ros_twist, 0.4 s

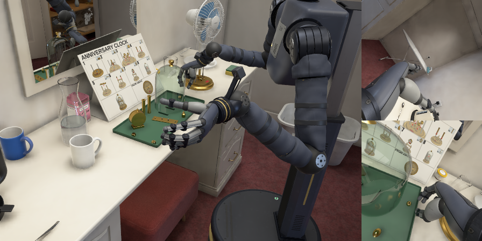R 454 -290 72, 10 18 -98, 87 -50 0, 21, tips 15 29 124, 23 65 125, 6 65 125, -10 40 66, -21 39 59. L 447 562 379, 97 20 12, 19 -98 10, 96, tips 15 12 123, 21 -106 124, 4 -106 125, -13 -107 122, -28 -104 102. Camera 373 1229 762, 5 -86 -51, -99 -9 5

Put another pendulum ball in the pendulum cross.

right_twist: {linear: {x: 0.037, y: 0.029, z: -0.039}, angular: {x: -0.01, y: 0.01, z: 0.14}}
right_gripper: {position: 0.021}
right_thumb: {thumb_x: 0.000, thumb_y: 0.000, thumb_z: 0.000}
right_index: {index_x: 0.000, index_y: 0.000, index_z: 0.000}
right_middle: {middle_x: 0.000, middle_y: 0.000, middle_z: 0.000}
right_ring: {ring_x: 0.000, ring_y: 0.000, ring_z: 0.000}
right_little: {little_x: 0.000, little_y: 0.000, little_z: 0.000}
left_twist: {linear: {x: 0.000, y: 0.000, z: 0.000}, angular: {x: 0.00, y: 0.00, z: 0.00}}
left_gripper: {position: 0.096}
left_thumb: {thumb_x: 0.000, thumb_y: 0.000, thumb_z: 0.000}
left_index: {index_x: 0.000, index_y: 0.000, index_z: 0.000}
left_middle: {middle_x: 0.000, middle_y: 0.000, middle_z: 0.000}
left_ring: {ring_x: 0.000, ring_y: 0.000, ring_z: 0.000}
left_little: {little_x: 0.000, little_y: 0.000, little_z: 0.000}
